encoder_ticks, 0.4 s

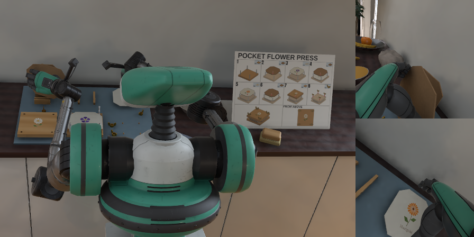R joints 100 -2 -79 43 51 -67 48, 739 41 51, -1 0 -100, 100 1 -1, 96, tips 15 -28 114, 21 121 115, 4 122 115, -13 123 112, -29 119 90. L joints 43 19 -9 100 -24 -67 101, 719 335 116, 84 -8 -54, -21 -96 -20, 96, tips 15 21 118, 21 -116 119, 4 -115 120, -12 -111 119, -28 -107 101. Torso joints 127. Base. Camera -918 218 1184, 78 -19 -60, -15 -98 12
3181,2025,1148,2534,2624,1291,2600,96,15,-28,114,21,121,115,4,122,115,-13,123,112,-29,119,90,2534,2261,1948,3191,1779,1281,3198,96,15,21,118,21,-116,119,4,-115,120,-12,-111,119,-28,-107,101,127,0,0,2048

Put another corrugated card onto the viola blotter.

3182,2025,1148,2536,2624,1289,2600,96,15,-29,114,21,121,114,4,122,115,-13,123,111,-29,119,90,2522,2334,1915,3277,1899,1210,3019,96,14,17,119,20,-108,121,4,-111,121,-12,-111,119,-28,-107,101,127,0,0,2048
